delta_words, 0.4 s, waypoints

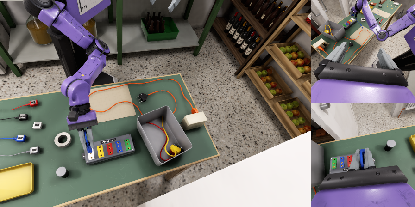R -141 673 216, 24 64 -73, -95 1 -31, 14. L 98 434 795, -48 54 -69, -76 14 64, 94. Camera 792, 14 84 52, 99 -16 0

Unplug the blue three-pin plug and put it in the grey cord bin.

R right 45 up 101 away 3 tipaway 2 ccw 3 tipright 7 close 14 L near 2 tipaway 0
